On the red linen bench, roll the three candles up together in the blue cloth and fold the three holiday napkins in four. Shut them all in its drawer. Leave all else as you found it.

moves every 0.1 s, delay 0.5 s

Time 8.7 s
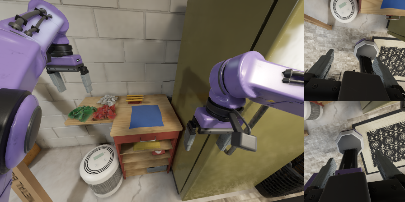C532 R540569298500600500600500502094e623537261 L425547343499600500600501501094e463519269 E499532

R487526507499479501500e456467512
R487530509499476501500e453466511
R488534512500474502500e451466511
R490537515501471502500e448466509
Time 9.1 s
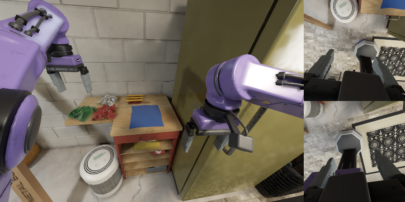C532 R539571298500600499600500507094e622536261 L425547343499600500600501501094e464519269 E499532

R493538519503469502500e446466508
R496539522505468501500e444467507
R501539525507467500500e443469505
R505538527508466500500e443471504
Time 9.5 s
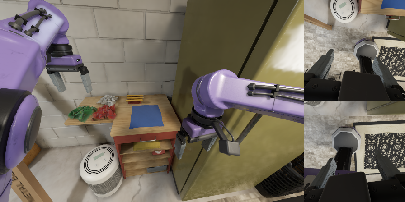C532 R533581300500600496594501534094e616530262 L425547343499600500600501501094e464519269 E499532

R510536529509466499500e443474502
R514532531510467498500e444476501
R517528531511468496500e446479500
R519523531512470495500e448481500
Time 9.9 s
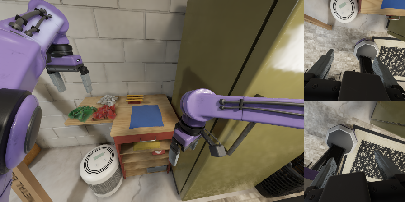C532 R529592305499600498579502561094e609525262 L425547343499600500600501501094e464519268 E499532

R520519529511473495500e451484500
R520514526510476494500e454486499
R519510522509479494500e457488499
R517507519507483495500e461490500
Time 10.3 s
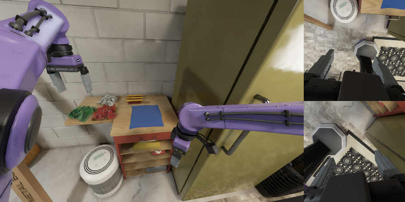C532 R531605315500600508545493589094e598518261 L425547343499600500600501501094e464519268 E499532

R514505514506488496500e465492500
R511503510504492497500e468493501
hold
hold
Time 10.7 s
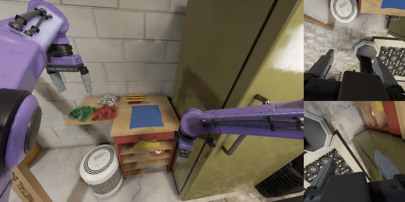C532 R536611323501598518517482597094e592515259 L425547343499600500600501501094e464519268 E499532

hold
hold
hold
hold
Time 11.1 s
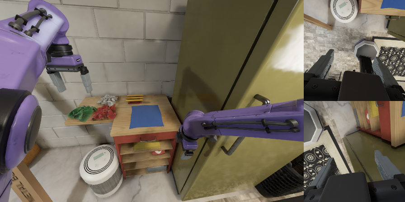C532 R540613328503597525499475597094e588514258 L425547343499600500600501501094e464519268 E499532

R505501503
R506501503
hold
R505500503
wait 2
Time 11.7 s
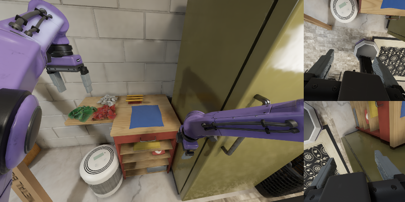C532 R540613328503597526498474597094e588514258 L425547343499600500600501501094e464519268 E499532

hold
hold
Le474497504
Le469495501
hold
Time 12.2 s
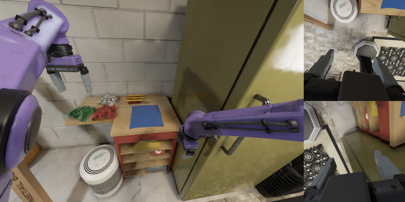C532 R541613328503597526498474597094e588514258 L425547343499600500600501501094e464519268 E499532

hold
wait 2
B501500501
B505500508
B511500521
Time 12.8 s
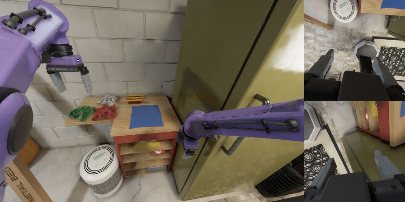C532 R541613328503597526498474597094e588514258 L425547343499600500600501501094e461518267 E499532

B519501535
L499501504 B526501547
R501502505 B531502556
L499501503 B536502564
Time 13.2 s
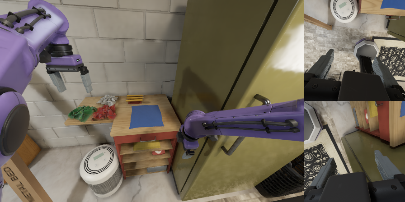C532 R541613328503597526498474597094e588514258 L425547343499600500600501501094e461517267 E499532

R502501502500500500500 B540503571
B543503575
B543503577
B543503576
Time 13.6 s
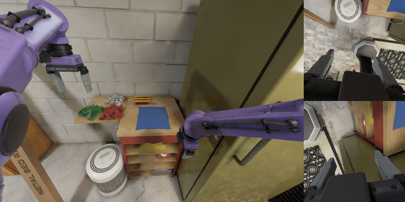C532 R540613329503596526498474596094e587514259 L424546343499600500600501501094e460518268 E499532

B542503574
B539503569
B535502561
B530502552
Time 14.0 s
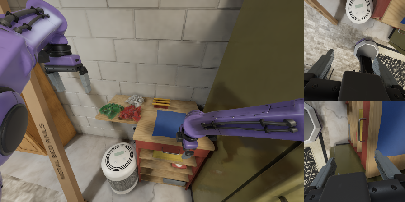C532 R539614328502597526498474597094e583513261 L423546342499600500600501501094e456517266 E499532

L487501485 B523502542
B516501530
B509501515
R509501499 L514500499 B505501501
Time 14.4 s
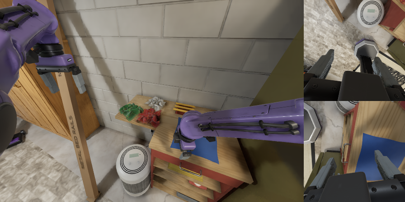C533 R533614324502597525498475597094e574512249 L417546338498600499600502501094e449515258 E499532

B507501487
R507502500 B516500472
B525500457
R501502501 L500504502 B534499443
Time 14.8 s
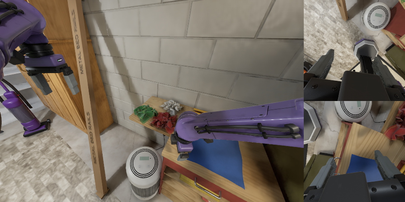C533 R532613322504596526498474597094e574511248 L414546336501600500600499502094e451514257 E499532

R500501499500501500500 L499503499 B541498430
L501501496 B546497422
B549497420
B551497420
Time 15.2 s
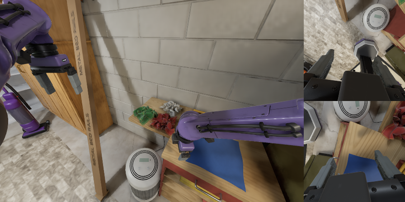C533 R532613324503596526498474596094e574511251 L416545337499600501600501501094e450515259 E499532

B550496422
B547497426
B541497435
L501498494 B534498447
